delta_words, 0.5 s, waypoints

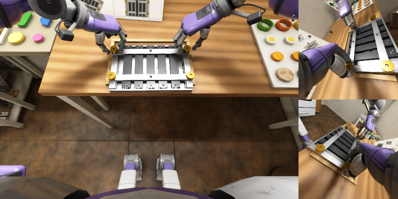R 138 382 348, 0 100 0, -100 0 -6, 33, tips 15 23 125, 24 70 125, 7 71 125, -10 40 66. L -125 384 345, 0 100 0, -88 0 -48, 33, tips 15 -23 124, 23 -70 125, 6 -71 125, -10 -40 66. Base. Head 0 69. Camera 434, 0 93 36, 100 0 0

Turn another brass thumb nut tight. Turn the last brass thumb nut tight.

R left 1 away 1 ccw 38 open 1t500500500i500500500m500500500r500500499 L up 1 ccw 38t500501500i500500500m500500500r500500499 B500500500
